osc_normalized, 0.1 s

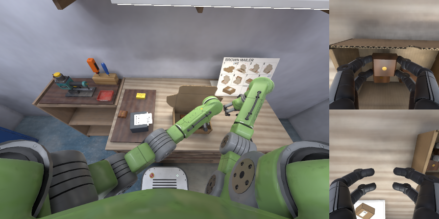R 471 -417 124, 4 0 -100, 0 100 0, 37, tips 18 -26 130, 18 26 130, -18 26 131, -18 -26 131. L 432 -209 48, 10 0 -99, 3 100 0, 50, tips 19 34 146, 18 -32 146, -18 -33 146, -18 34 146. Base. Head 0 57. Camera 104 27 728, 54 -1 -84, 0 -100 2

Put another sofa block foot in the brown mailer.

[0.000, 0.000, 0.000, 0.000, 0.000, 0.000, 0.42, 0.000, 0.000, 0.000, 0.000, 0.000, 0.000, 0.000, 0.000, 0.000, 0.000, 0.000, 0.000, -0.002, 0.000, -0.046, 0.000, 0.000, 0.000, 0.44, 0.000, 0.000, 0.000, 0.000, 0.000, 0.000, 0.000, 0.000, 0.000, 0.000, 0.000, 0.000, 0.000, 0.000, 0.000, 0.000, 0.000]
